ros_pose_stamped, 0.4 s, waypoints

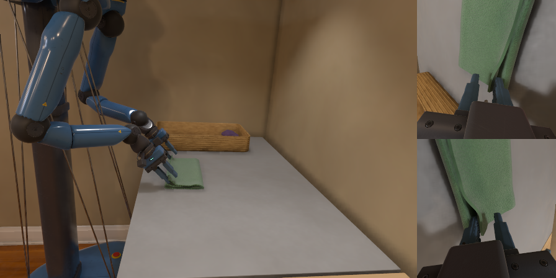R 353 -131 843, 67 -2 -74, 74 -3 67, 26. L 357 125 844, 67 -2 -74, -74 2 -67, 26. Base. Camera 342 -1161 1306, 14 95 -28, 99 -12 6
right_pose: {position: {x: 0.3530, y: -0.1314, z: 0.8426}, orientation: {x: 0.672, y: 0.647, z: 0.250, w: 0.259}}
right_gripper: {position: 0.0265}
left_pose: {position: {x: 0.3573, y: 0.1249, z: 0.8437}, orientation: {x: -0.650, y: 0.668, z: -0.259, w: 0.253}}
left_gripper: {position: 0.0261}
base: {forward: 0.0000, left: 0.0000, turn_left: 0.000}

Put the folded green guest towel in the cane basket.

right_pose: {position: {x: 0.3300, y: -0.1284, z: 0.8680}, orientation: {x: 0.704, y: 0.680, z: 0.144, w: 0.148}}
right_gripper: {position: 0.0644}
left_pose: {position: {x: 0.3347, y: 0.1235, z: 0.8679}, orientation: {x: -0.686, y: 0.698, z: -0.147, w: 0.145}}
left_gripper: {position: 0.0610}
base: {forward: -0.0002, left: 0.0000, turn_left: 0.000}
